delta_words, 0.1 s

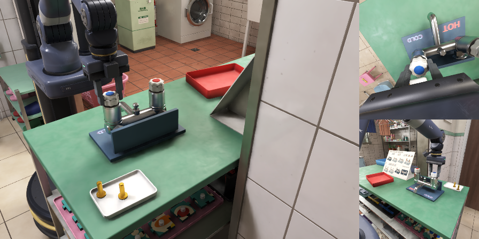R -190 395 735, 0 100 1, 82 -1 58, 45. Base. Camera 552, 0 54 84, 100 -1 0

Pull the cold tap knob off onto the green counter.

R left 3 up 22 away 1 tipaway 0 close 10 B500500500
